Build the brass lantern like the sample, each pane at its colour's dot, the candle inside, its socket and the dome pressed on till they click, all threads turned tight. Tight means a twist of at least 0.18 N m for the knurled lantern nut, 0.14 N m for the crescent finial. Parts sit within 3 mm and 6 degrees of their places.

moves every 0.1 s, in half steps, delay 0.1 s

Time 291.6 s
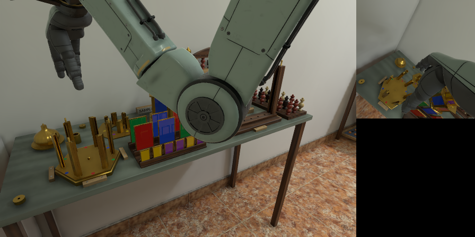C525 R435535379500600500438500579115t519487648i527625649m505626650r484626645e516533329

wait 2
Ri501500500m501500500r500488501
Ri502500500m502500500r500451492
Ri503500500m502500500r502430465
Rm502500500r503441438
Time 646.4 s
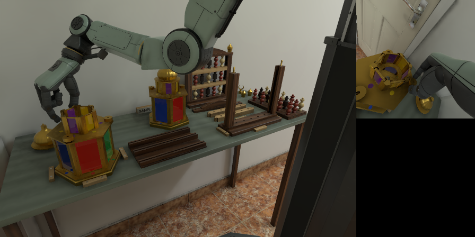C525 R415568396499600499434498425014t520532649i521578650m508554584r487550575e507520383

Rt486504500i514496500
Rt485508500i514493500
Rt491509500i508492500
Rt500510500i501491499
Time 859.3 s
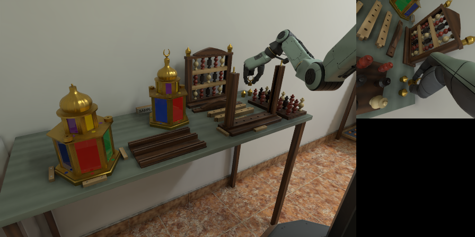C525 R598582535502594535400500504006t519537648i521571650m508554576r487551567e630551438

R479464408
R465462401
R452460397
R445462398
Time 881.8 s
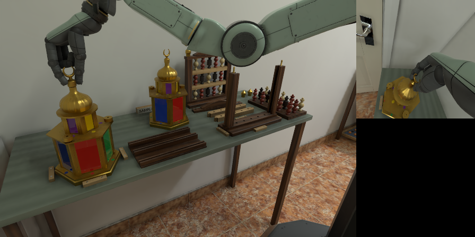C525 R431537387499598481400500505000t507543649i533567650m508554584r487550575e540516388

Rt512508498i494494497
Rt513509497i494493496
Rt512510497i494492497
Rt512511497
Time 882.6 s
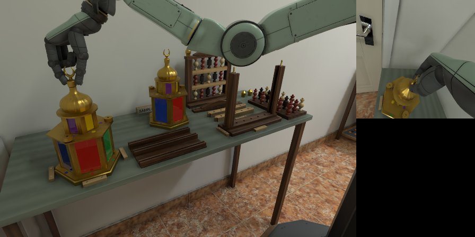C525 R431537387499598481400500505007t518537650i521572650m508554584r487550575e540516388

Rt502497499i500506500
hold
hold
hold
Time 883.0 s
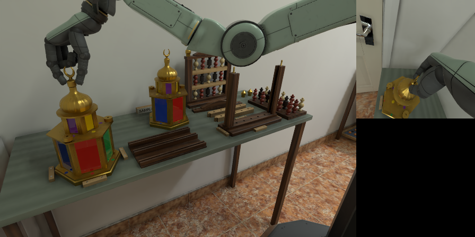C525 R431538387499598481400500505012t519534649i521577649m508554584r487550575e540516388

hold
Rm500500501r500500501
Ri499501500m500499505r500498504
Rr500498505
Rt500502500
Rt500504500i500497500
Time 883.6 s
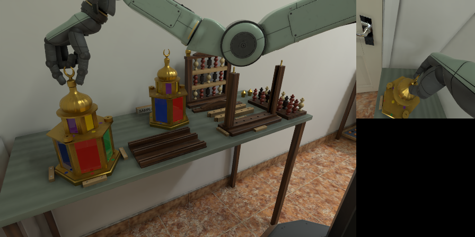C525 R431538387499598481400500505013t520534648i521579650m508552589r487548579e540516388

Rt500504500
Rt500504500
Rt500499500i500497501
hold
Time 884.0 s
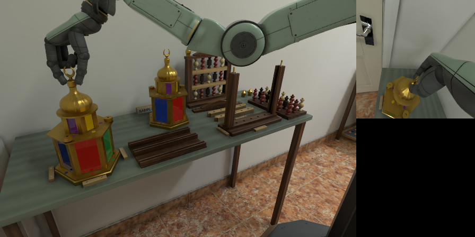C525 R431537387499598481400500505009t520536649i521576650m508552589r487548580e540516388

Ri501496500
Ri501493500
Rt500501500i500497500
Rt500505499i500495498m500500499r500500499
Rt500509498i501491497m500500496r500500496
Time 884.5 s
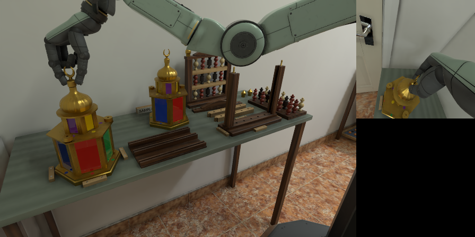C525 R431537387499598481400500505009t520535649i521573651m508552589r487548580e540516388

Rt501511497i502489496
Rm500500496r500500496
Rm500500496r500500497
Rm500500496r500500497
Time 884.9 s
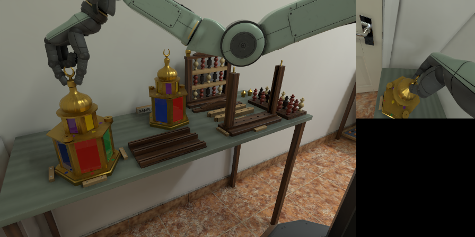C525 R431538387499598481400500505006t520537648i521572650m508553585r487548575e540516388

Rm500500496r500501497
Rm500500496r500501497
hold
Rm500500497r500501497
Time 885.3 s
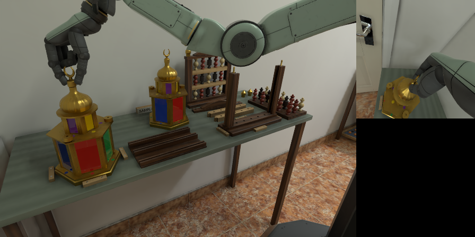C525 R431538387499598481400500505007t520537648i521572650m508553579r487549571e540516388

hold
Rm500501497r500501498
Rr500501498
hold
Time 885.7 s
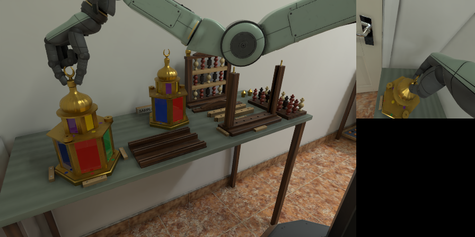C525 R431538387499598481400500505007t520537648i521572650m508554576r487550569e540516388

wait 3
Rt501509498i501491498m500500501r500500501
Rt500499500i500501500m500500502r500499502
Rt500495500i501505500m500500503r500499503
Rt495496500i505503500m500500503r500499503
Rt489500500i510500500m500500503
Rt485506500i513495500r500500502
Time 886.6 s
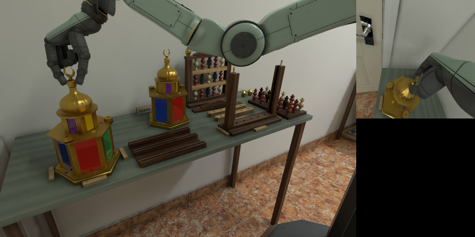C525 R431538387499598481400500505012t519533648i523576650m508554578r487550570e540516388

Rt487508500i511493500m500500502r500500502
Rt496509500i505492499m500500502
Rt504510499i498490498
Rt510511499i494488497r500500501
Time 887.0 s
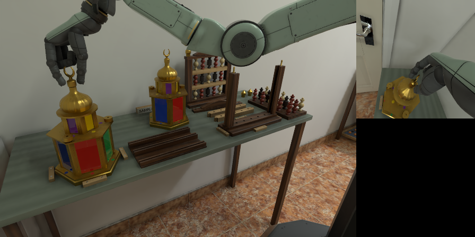C525 R431538387499598481400500505002t503540649i537569650m508554581r487550573e540516388

Rt510507500i494492498m500500501
Rt510506500r500500501
Rt510506499i495494497
Rt511506498i495493497
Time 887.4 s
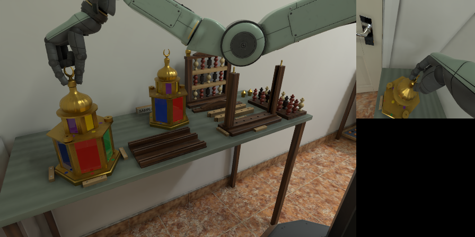C525 R431537387499598481400500505000t507543649i533566650m508554582r487550574e540516388

Rt512506497i494493496m500500501
Rt513507497i494493496r500500501
Rt513509497i494492496
Rt512511497i495491497
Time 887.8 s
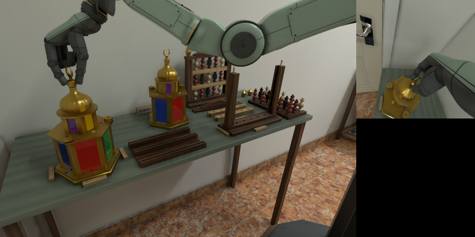C525 R431538387499598481400500504004t511538648i528569650m508554583r487550574e540516388

Rt510512497
Rt504500499i498501500
Rt503498499i500504500
Rt502496499i500505500
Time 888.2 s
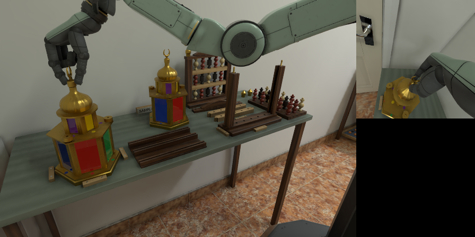C525 R431537387499598481400500505007t520536649i521572650m508554583r487550575e540516388

Rt498497500i501504500
Rt491499500i507501500
Rt486504500i513496500
Rt485508500i514492500
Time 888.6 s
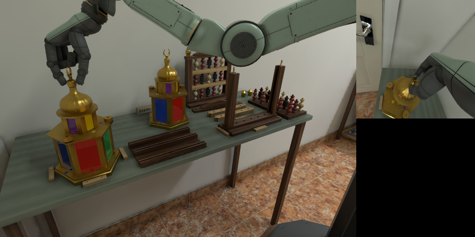C525 R431538387499598481400500505013t518533648i523577650m508554584r487550575e540516388

Rt491509500i508492499
Rt500509500i501491499
Rt507511499i495489497
Rt509510499i493489497
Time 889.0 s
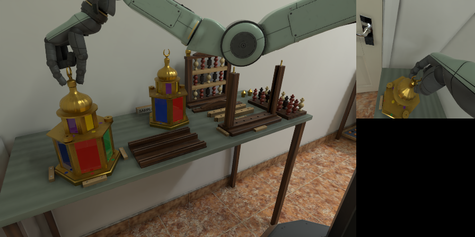C525 R431538387499598481400500505000t504542648i536567650m508554584r487550575e540516388

Rt510506500i495493498
Rt510505499
Rt511506499i496494497
Rt511506498i494493497
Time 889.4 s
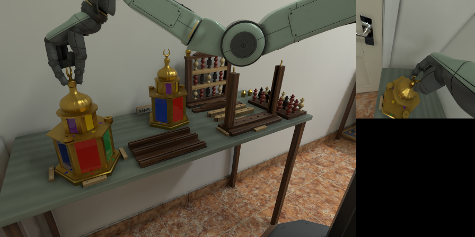C525 R431537387499598481400500505000t507543649i533566650m508554584r487550575e540516388

Rt512507497i493493496
Rt512508497i494493496
Rt512510497i495491496
Rt511511497
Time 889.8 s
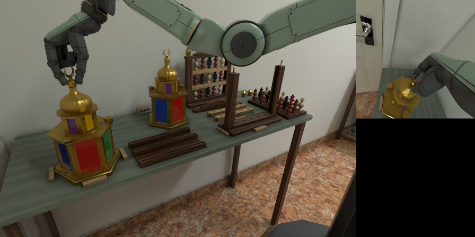C525 R431537387499598481400500504005t513538648i526570650m508554584r487550575e540516388

Ri498490497
Rt504499499i498503500
Rt503496499i499505500
Rt500496499
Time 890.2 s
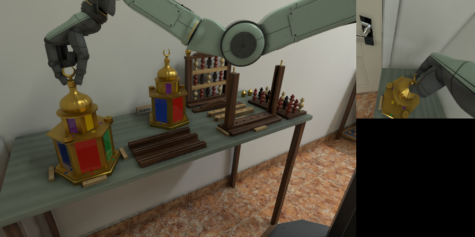C525 R431537387499598481400500505008t520536649i521572650m508554584r487550575e540516388

Rt494498500i505502500
Rt487502500i511498500
Rt484507500i514494500
Rt488509500i511492500
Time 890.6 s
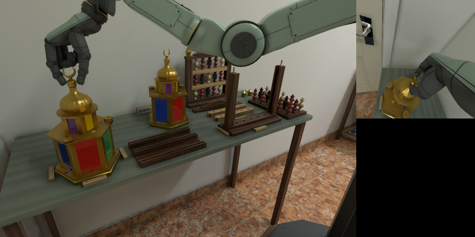C525 R431538387499598481400500505012t515533648i527575650m508554584r487550575e540516388

Rt497509500i504492499
R500500500t505510499i497490498
Rt509511499i493489497
Rt510506500i495492498
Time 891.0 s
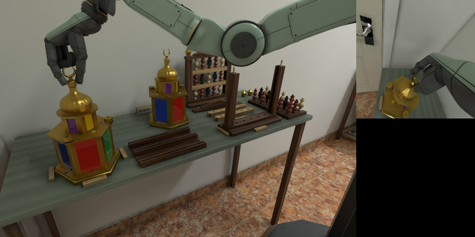C525 R431538387499598481400500505000t505543648i536566649m508554584r487550575e540516388

Ri496493498
Rt511506499i496493497
Rt511506498i494493496
Rt512507497i493493496
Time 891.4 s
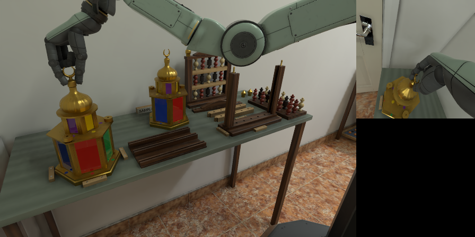C525 R431537387499598481400500505000t508542649i533567650m508554584r487550575e540516388

Rt512508497i493493496
Rt512509497i494492497
Rt512511497i496491497
hold
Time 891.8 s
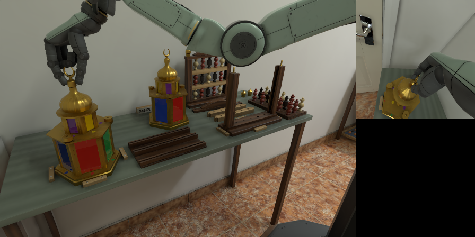C525 R431538387499598481400500504006t514537648i525570650m508554584r487550575e540516388

Rt504500499i498501500
Rt503497499i499504500
Rt502496500i499505500
Rt497497500i502503500
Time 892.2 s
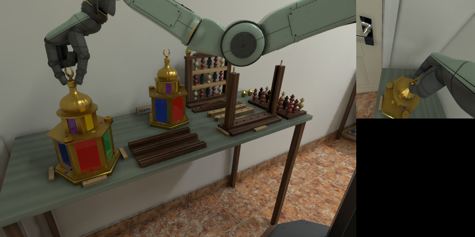C525 R431537387499598481400500505009t520535648i521573650m508554584r487550575e540516388

Rt490500500i509500500
Rt485505500i514495500
Rt486508500i514493500
Rt493509500i507492500
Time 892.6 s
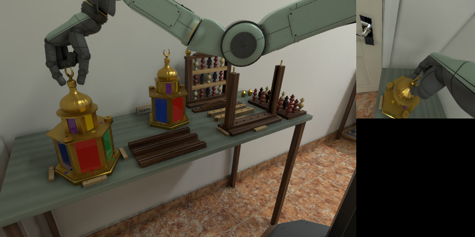C525 R431538387499598481400500505011t511534648i530575650m508554584r487550575e540516388

Rt502510499i499491498
Rt508511499i494489497
Rt509510499i494489497
Rt509506500i495493498
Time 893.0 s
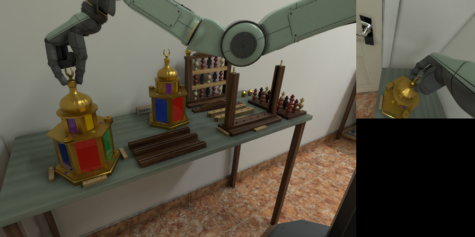C525 R431538387499598481400500505000t506544648i535565650m508554584r487550575e540516388

Rt510505499
Rt511505499i495494497
Rt512506498i494494496
Rt512507497i493493496
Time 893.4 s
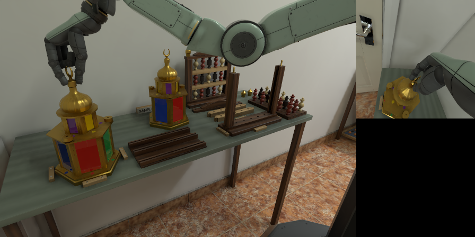C525 R431538387499598481400500505000t508542648i532567650m508554584r487550575e540516388

Rt513508497i494492496
Rt512510497i495491497
Rt511512497
hold
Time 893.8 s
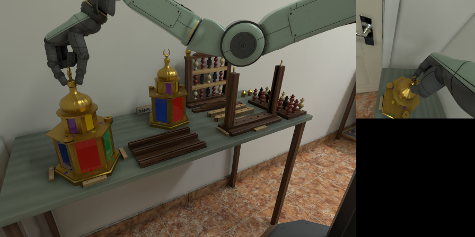C525 R431538387499598481400500505006t516537649i524571650m508554584r487550575e540516388

Rt503498499i498503500
Rt502496499i499505500
Rt500496500i500505500
Rt493498500i506502500
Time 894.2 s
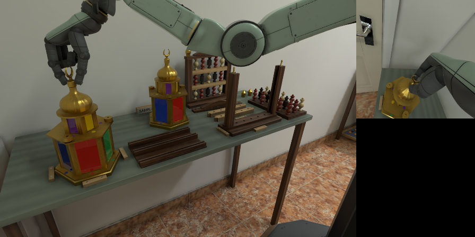C525 R431537387499598481400500505010t521535648i521574650m508554584r487550575e540516388

R500500500t486503500i512497500
Rt484507500i514493500
Rt490509500i510492500
Rt498509500i502492499
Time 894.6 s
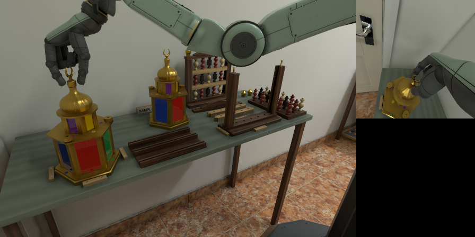C525 R431538387499598481400500505009t508536648i533573650m508554584r487550575e540516388

Rt506511499i496490497
Rt509511499i493489497
Rt510506499i495493498
Rt510506499
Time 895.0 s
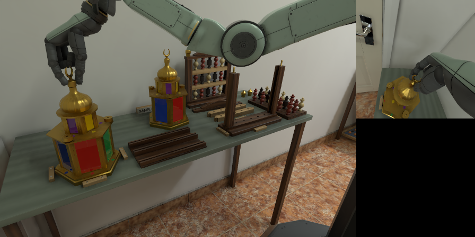C525 R431538387499598481400500505000t506544648i534566650m508554584r487550575e540516388

Rt511506499i496493497
Rt511506498i495493496
Rt512507497i494493496
Rt513508497i494493496
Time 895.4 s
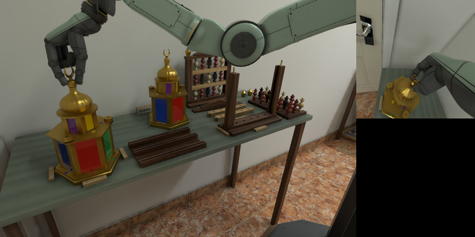C525 R431538387499598481400500505001t509541649i531568650m508554584r487550575e540516388

Rt512510497i494492497
Rt512511497
Ri498490497
Rt504499499i498502500
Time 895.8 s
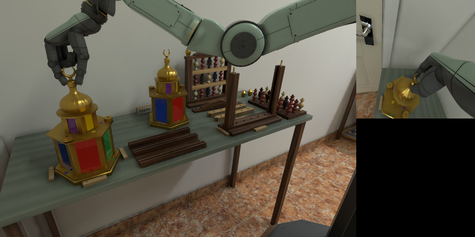C525 R431538387499598481400500504007t517537649i523571650m508554584r487550575e540516388

Rt503496499i499504500
Rt501496500i499505500
Rt496497500i504503500
Rt489501500i510499500
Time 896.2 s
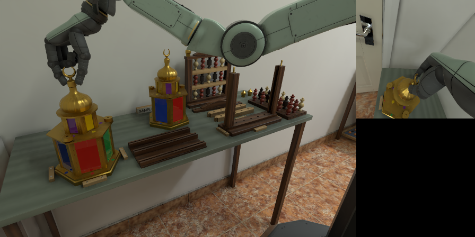C525 R431538387499598481400500505012t521534648i521575650m508554584r487550575e540516388

Rt484506500i514494500
Rt486508500i512492500
Rt494509500i505492499
Rt504510499i498491498
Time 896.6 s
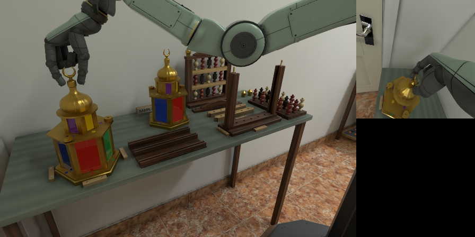C525 R431538387499598481400500505006t505537648i535571650m508554584r487550575e540516388

Rt509511499i494489497
Rt510507500
Ri495493498
Rt510506499
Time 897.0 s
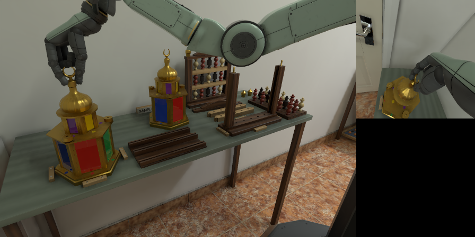C525 R431538387499598481400500505000t506543648i534565650m508554584r487550575e540516388

Rt511506498i495493497
Rt512506497i494493496
Rt512507497i493493496
Rt513509497i494492496
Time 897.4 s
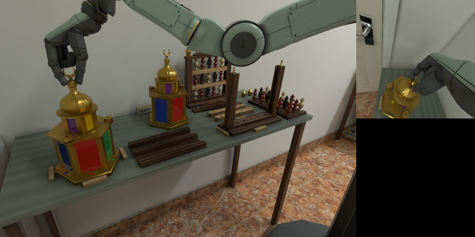C525 R431538387499598481400500504002t509540648i530568650m508554584r487550575e540516388

Rt512510497i495491497
Rt511512497
Rt505500500i497501500
Rt503497500i499504500
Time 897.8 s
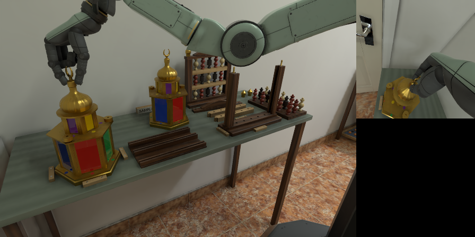C525 R431537387499598481400500505007t518537649i522571650m508554584r487550575e540516388

Rt502495500i499505500
Rt498497500i501504500
Rt491499500i507501500
Rt485504500i513496500
